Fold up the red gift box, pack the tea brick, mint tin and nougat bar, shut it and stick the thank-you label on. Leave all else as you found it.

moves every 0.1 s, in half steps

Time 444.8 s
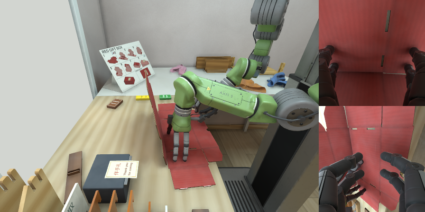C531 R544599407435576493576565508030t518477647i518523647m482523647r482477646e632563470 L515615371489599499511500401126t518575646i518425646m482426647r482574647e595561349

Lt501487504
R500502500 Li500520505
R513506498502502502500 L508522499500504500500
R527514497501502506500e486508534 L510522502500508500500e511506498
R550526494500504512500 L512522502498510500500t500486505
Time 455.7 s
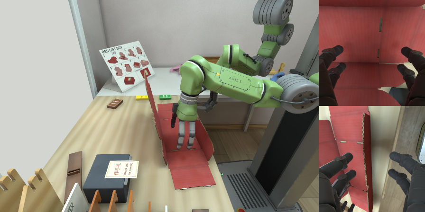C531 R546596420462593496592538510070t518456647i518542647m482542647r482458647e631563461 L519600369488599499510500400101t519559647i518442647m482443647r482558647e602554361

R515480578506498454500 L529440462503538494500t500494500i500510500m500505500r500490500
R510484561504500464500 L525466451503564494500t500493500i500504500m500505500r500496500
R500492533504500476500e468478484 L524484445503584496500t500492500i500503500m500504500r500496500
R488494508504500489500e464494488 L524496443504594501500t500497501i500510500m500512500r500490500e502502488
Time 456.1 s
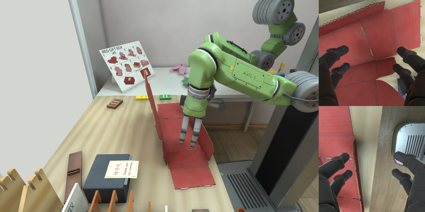C531 R548593433488599498599512512079t518452647i518547647m482547647r482453647e625556456 L525591360492599505467502406085t519551647i518450647m482450647r482550647e604551357

R466494484503500492500e446496483 L526500442506598503500t500484500i500532496m500532496r500468496
R443494466501500494500e462494487 L526502442507600505500t500500499i500499500m500499500r500501500e502518476
R421492454501500492500e404478467 L524506441509596508500t500501499i500490500e502512476
R408490448502500490500e385478458 L526512446510588510500e508500477
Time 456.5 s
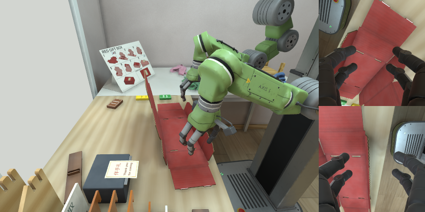C531 R537592427494600499599506513079t518452647i518547647m482548647r482453647e610553451 L530592348495599516412503452071t519546647i518459647m482459647r482541647e605553351

R408494446501500492500e391476459 L534532453516568511500t500502500e520508479
R420504448501502496500e409476462 L543552465524546512500e527526482
R442522458500502498500e457486480 L545562475527524509500e531538487
R465542468498500500500 L541560485526508504500
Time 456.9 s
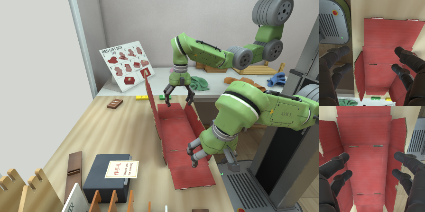C531 R520592417500600501599500512079t518452647i518547647m482548647r482453647e590548443 L537600340496595531401500486080t519548647i518452647m482452647r482548647e611558347

R486564475 L530542493518502503500
R497576479500500502500 L517522497508500501500
R502574486 L506508499
R504564490 L502502500
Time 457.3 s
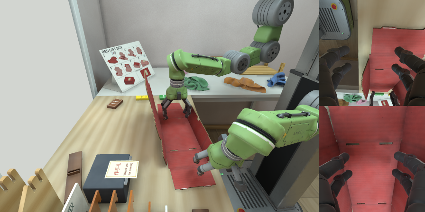C531 R518606411501600501599499512079t518452647i518547647m482548647r482453647e588553441 L542608339495591542401500488080t519548647i518452647m482452647r482548647e614561347

R503552494
R502540498
R502526500
R506522503
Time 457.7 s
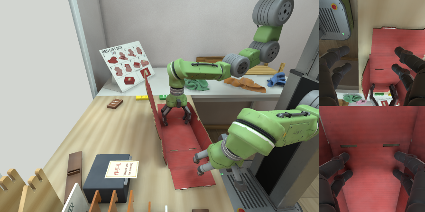C531 R517615410500600500599500512080t518452647i518548646m482549646r482454646e588556440 L542608339495591542401500488080t519548647i518452647m482452647r482548647e614561347

R506524503r500498500
Rr500498501
hold
Rr500497501 L500500502
Rm500498501
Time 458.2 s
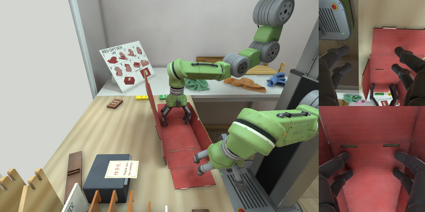C531 R517615410500600500599500512080t518452647i518548646m482549646r482454646e588557440 L542608339495591541401500488080t519548647i518452647m482452647r482548647e613561347

Rr500496501
L498500502
Ri500499501m500497501r500495501 L496500501
hold
L498500502
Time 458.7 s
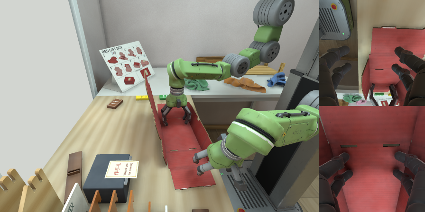C531 R517615410500600500599500512080t518452647i518548646m482549646r482454646e588557440 L542608339495591541401500488080t519548647i518452647m482452647r482548647e613561347

Rr500495501
Rm500497501r500494501
Ri500499501 L499502508
Ri500499501 L499508520
Ri500500502m500497501r500493501 L496512538
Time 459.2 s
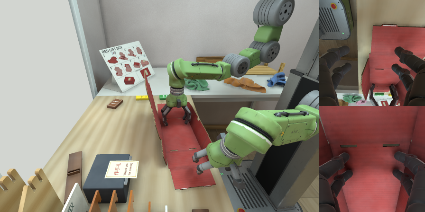C531 R517615410500600500599500512079t518452647i518548646m482549646r482453646e588557440 L542609341495591541401500488080t519548647i518452647m482452647r482548647e614562347

L490514557
Rm500497501 L479514561
L464510547
Rm500497501r500493501 L451506526
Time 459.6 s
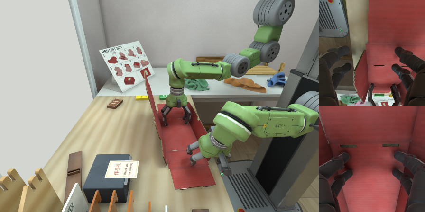C531 R517615410500600500599500512079t518452647i518547647m482548647r482453647e588556440 L538611352495591541401500488080t519548647i518452647m482452647r482548647e613564350

Rr500492501 L438504508
L435502501
Rr500492500 L438500506
L450500520m500504500
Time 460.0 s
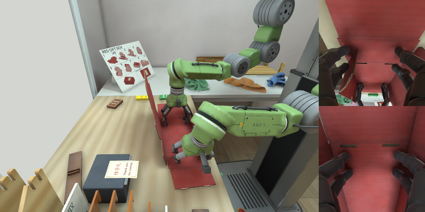C531 R517615410500600500599500512079t518452647i518547647m482548647r482453647e588556440 L525612354496591542401501488080t519548647i518452647m482447646r482548647e601562348

Ri500501500m500497500r500491499 L469500539m500506500
L487500555m500507500
L501500563m500507501
Rr500491500 L513500563
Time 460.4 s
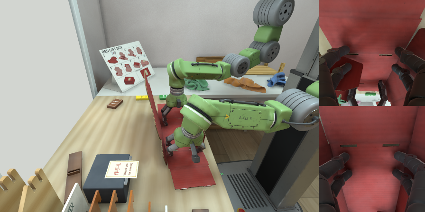C531 R517615410500600500599500513079t518452647i518548647m482548647r482453646e588556440 L521612362495591541401500488080t519548647i518452647m482452646r482548647e599562351

L521502554
Ri500501501 L517500533
L506500503m500499500
L493496468m500498500
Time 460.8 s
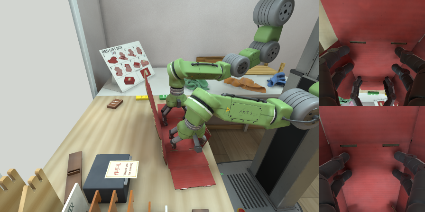C531 R517615410500600500599500513079t518452647i518548646m482548647r482452646e588556440 L524612371495591541401500488080t519548647i518452647m482456647r482548647e603563353

L491494434m500497500
L491492409m500496499
Rm500496501 L494494395
L481494397
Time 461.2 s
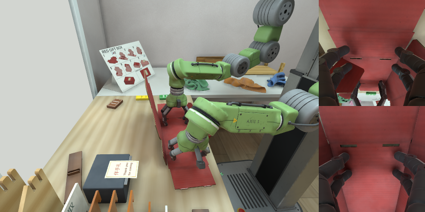C531 R517615410500600500599500513079t518452647i518548646m482548647r482452646e588556440 L523610353495591542401500488080t519548647i518452647m482453646r482548647e599561347

Ri500502501 L461496410500500500500m500499500
L442498437
L428500471
L436504505
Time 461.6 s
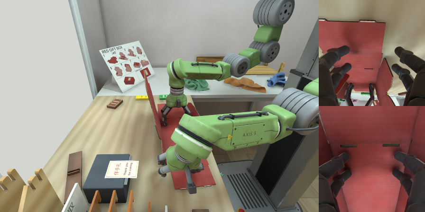C531 R517615410500600500599500513079t518452647i518548647m482548647r482451646e588556440 L511610339496590543401501488080t519548647i518452647m482452646r482548647e586555339

R506524503 L463508536
Rr500493501 L498510548
Rm500495500e506526501 L527506541e516510515
L550504529
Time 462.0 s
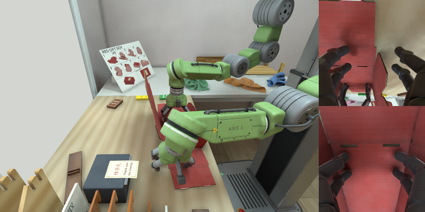C531 R517615410500600500599500513080t518452647i518548647m482549647r482451647e588558440 L509611346495591542401500488080t519548647i518452647m482452646r482548647e586556342

L561504521
Rr500494500 L563504523
L554502530r500498500
L540504539
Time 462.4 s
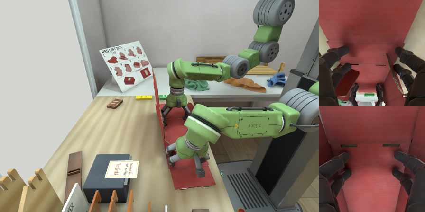C531 R517615410500600500599500513080t518452647i518548647m482548646r482451647e588558440 L521612350494591541401499487080t519548647i518452647m482452646r482551647e599560347

L519502554r500496500
Rr500495500 L500502561r500496500
L483502564
L473502560
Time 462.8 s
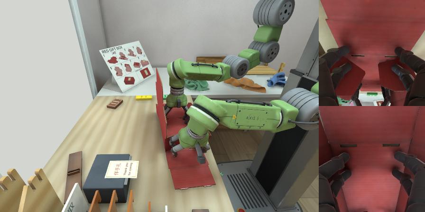C531 R517615410500600500599500513079t518452647i518548647m482548646r482451647e588558440 L524612363495591542401500488080t519548647i518452647m482452646r482547647e602561351

L468500555
Rr500496501 L474500542
L489500527r500501500
L504500513r500502500
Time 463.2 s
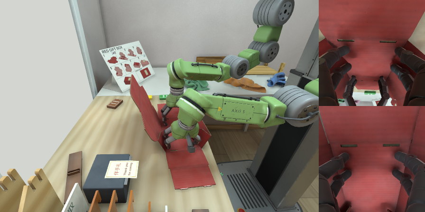C531 R517615410500600500599500513080t518452647i518548647m482548646r482451647e588558440 L519612372495591542401500488080t519548647i518452647m482452646r482546647e598561353

L513500506
Rm500497501r500496501 L512500502r500503500
hold
Rr500497500
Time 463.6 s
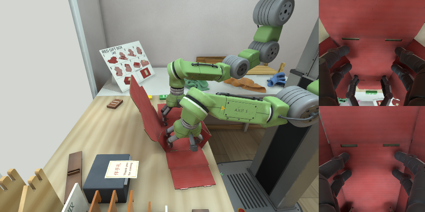C531 R517615410500600500599500513080t518452647i518548647m482548647r482451647e588558440 L521612373495591542401500488080t519548647i518452647m482453647r482547647e600561354

hold
Lr500502500
Lm500498501
hold
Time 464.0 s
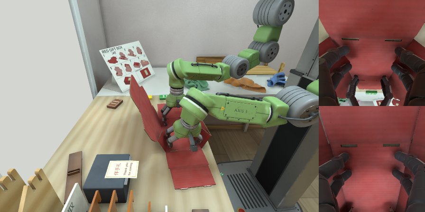C531 R517615410500600500599500513080t518452647i518548647m482548647r482451646e588558440 L521612373495591542401500488080t519548647i518452647m482453647r482547647e600561354

Lm500498500r500502499
Rr500498500
Ri500501500
Lr500502500
Rr500498501
hold
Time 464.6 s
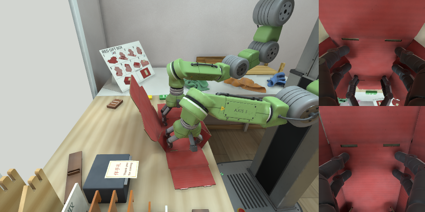C531 R517615410500600500599500513080t518452647i518548646m482548646r482451646e587558440 L521612373495591542401500488080t519548647i518452647m482452647r482548646e600561354

Ri500500501
Rm500497501 Lm500499500
Rr500499501
Lr500501501
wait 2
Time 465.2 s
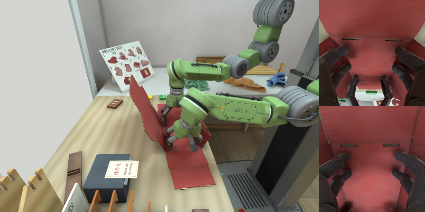C531 R517615410500600500599500513080t518452647i518549646m482548647r482451646e588558440 L521612373495591542401500488080t519548647i518452647m482452647r482549647e600561354

Lm500500499
hold
Rr500499501
Lm500499500
Ri500499501 Lr500500499
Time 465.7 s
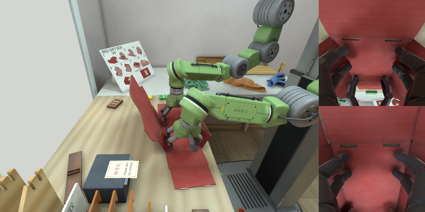C531 R517615410500600500599500513080t518452647i518549646m482548647r482451647e588558440 L521612373495591542401500488080t519548647i518452647m482453646r482549647e600561354

hold
Rr500500501 L501500494t500495500i500505500m500506501r500496500
L501498480t500490500i500510500m500512500r500491500
L505496460t500489500i500512500m500512500r500488500
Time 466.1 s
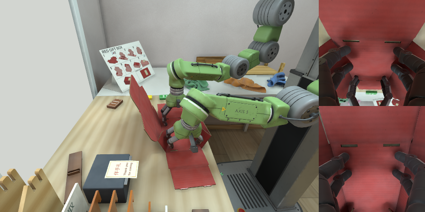C531 R517615410500600500599500513080t518452647i518549647m482548647r482451647e588558440 L521612371495591542401500488071t519543647i518456647m482458647r482545647e600561353

L507494438t500490500i500512500m500512500r500488500
L510490420t500488500i500512500m500512500r500488500
L509486410502500500500t500488500i500512500m500512500r500488500
Ri500498501m500497501 L508482406504498499500t500488500i500512500m500510500r500488500
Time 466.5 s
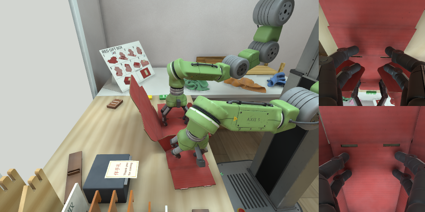C531 R517615410500600500599500513080t518452647i518549647m482548647r482452647e588558440 L523610357495590542401500488046t519531647i518469647m482471646r482532647e600560348

L506474404509496497500t500494500i500505500m500505500r500495500
L505472410511486494500t500496500i500505500m500503500r500495500
L505478426511466484500t500496499i500506499m500506499r500495499
Re508508501 L505488446509444469500t500499500i500502500m500501500r500499500e489484470
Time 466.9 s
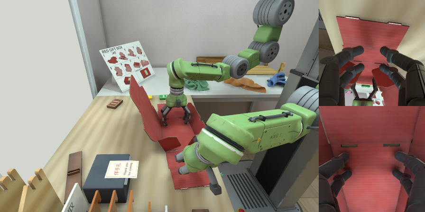C531 R517615410500600500599500513080t518452647i518549647m482548647r482452647e588558440 L524605337494587548402504480028t519522647i518478647m482478646r482523647e597554339

L504496464509426457500r500499500
L506504475509414449500
L506506477508410444500
Rr500501501 L506506479507412446500
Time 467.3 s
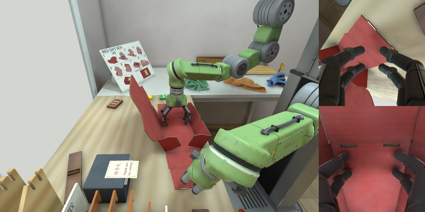C531 R517615410500600500599500513080t518452647i518549647m482548647r482452647e588558440 L526604329494585552443540428026t519521647i518479647m482479646r482521646e596550335

Rm500498500r500501500 L504506478507414448500
Ri500497500 L503504482506424454500
L502502486506444466500
Ri500497501 L503502492504466478500
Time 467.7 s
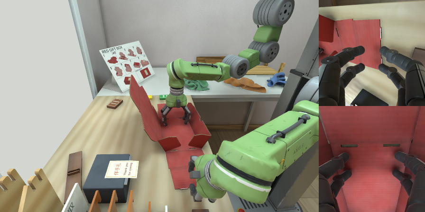C531 R517615410500600500599500513080t518452647i518549646m482548646r482451646e588558440 L527605325493585553503553415026t519521647i518479647m482479646r482521646e595545333

hold
hold
Rm500497501
Rr500502501 L500500502500500500500
Ri500496501 L499506504
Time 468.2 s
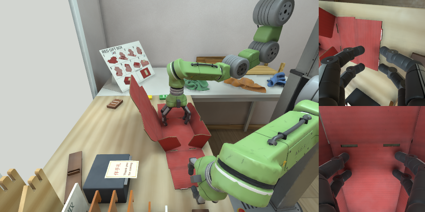C531 R517615410500600500599500513080t518452647i518549646m482548646r482451646e588558440 L527605324494585553510553416026t519521647i518479647m482479646r482521646e595545332

L499516506
L498528510
L498536514
Rr500502502 L499534516
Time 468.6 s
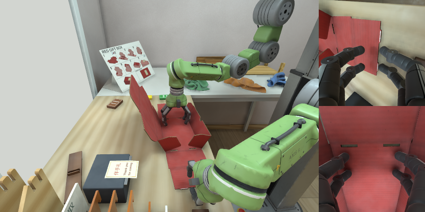C531 R517615410500600500599500513080t518452647i518549646m482548646r482451646e588558440 L527611326494585553511553416026t519521647i518479647m482479646r482521646e595548333

Ri500496502 L499522516
L498510514
Rm500497501r500502501 L499506518
Ri500496501 L499502518
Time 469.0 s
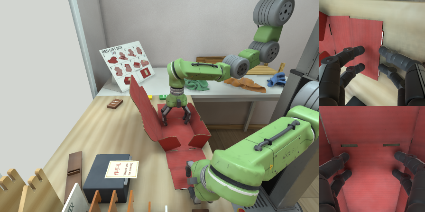C531 R517615410500600500599500513080t518452647i518548647m482548647r482451647e588558440 L526613329494585553510553416024t519519646i518479647m482479646r482521646e596549334

Ri500496501 L499498516
Rr500503501 L498490514t500502501
L497478516
L497468516r500495500
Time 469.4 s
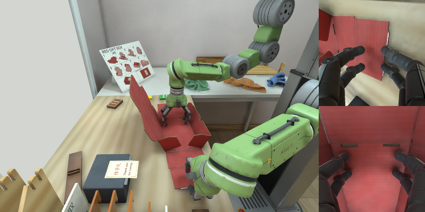C531 R517615410500600500599500513080t518452647i518548647m482548647r482452647e588558440 L526611331494585552511553416029t519524648i518479647m482479646r482527648e596548336

L499464518t500497499r500492499
L498464524r500490499
Ri500495500r500503500 L497466532t500495498r500489498
L496474534i500501500r500491498
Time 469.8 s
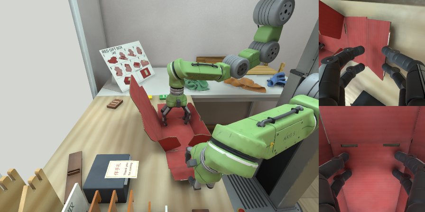C531 R517615410500600500599500513080t518452647i518548647m482548647r482451647e588558440 L526603333493585551511552415028t519523647i518479647m482479646r482529648e598545338

L496482534t500494498i500507498m500506498r500487496
Rm500498501 L497488530t500494498i500510497m500510497r500482495
Lt500494498i500510496m500510497r500482495
Rr500504501 L499504506506502499500t500503502i500494502m500495502r500496501
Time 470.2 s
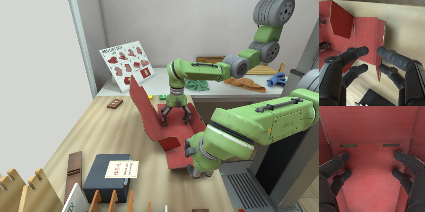C531 R517615410500600500599500513080t518452647i518548646m482547647r482451646e587558440 L525599337493585551511552415011t519514644i518488644m482487644r482519644e598543339

Rm500499501 L503508484512502500500t500507503i500491503
Rr500505501 L504512462514500500500t500507502
L505524446516500503500t500502501
L507538448514500502500i500499500m500499500
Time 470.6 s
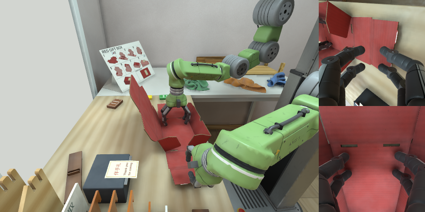C531 R517615410500600499599500513080t518452647i518548646m482548647r482451646e588558440 L526602331493580559510560421026t519521647i518480647m482479647r482521647e596543333

L504548464510500502500
Ri500495501 L503548484506500501500
L499534504t500500499
L498520524502498500500
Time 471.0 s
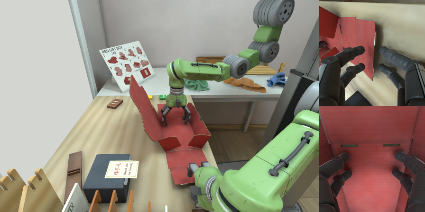C531 R517615410500600500599500513080t518452647i518549647m482548647r482452647e588558440 L527611326493576564509565424026t519521647i518479647m482479647r482521647e593547329

Ri500494501 L495508542502500500500
L493502554504500501500
L492498558504500501500
L494498556504500501500
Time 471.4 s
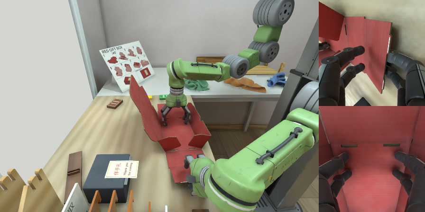C531 R517615410500600500599500513080t518452647i518549647m482548647r482452647e588558440 L525612336492575566509567426026t519521646i518479647m482479647r482521647e595549334

Rr500505501 L494496546506500501500
L496490534510500502500
L497474520516500503500
Ri500493501 L497456518522500502500
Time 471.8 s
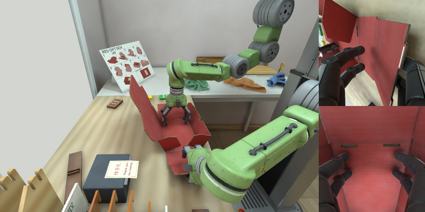C531 R517615410500600500599500513080t518452647i518549647m482548647r482452647e588558440 L525609344491570571508572431027t519522646i518479647m482479647r482522647e596549336

L496440522526500502500t500499500
Rm500498500 L497434532522500504500
L494438546510500502500t500498500r500498500
Ri500493500 L494448560496500499500
